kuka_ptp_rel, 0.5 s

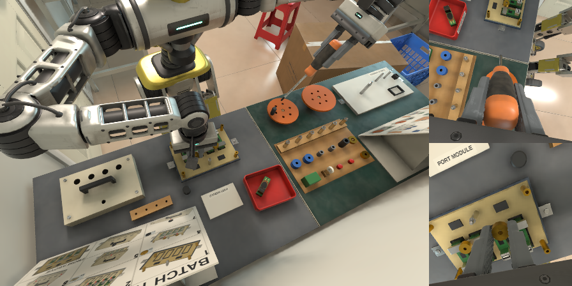R joints 99 38 -101 120 -87 81 -85, 361 -112 893, 0 0 -100, -25 -97 0, 20. L joints 97 75 -67 107 127 -101 -50, 350 271 1086, -4 -49 -87, -100 8 0, 29. Torso joints 356. Base. Camera 607 -212 1451, -40 26 -88, 48 88 5

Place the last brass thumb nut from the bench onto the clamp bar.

R: PTP_REL {A1 -1.83, A2 -0.46, A3 -0.37, A4 4.93, A5 -2.48, A6 -0.46, A7 -39.14}
R: GRIP(0.5)
L: PTP_REL {A1 -0.30, A2 0.25, A3 -0.15, A4 0.29, A5 -0.15, A6 0.37, A7 -0.24}
L: GRIP(1.3)
SET_torso({t1 2.6})
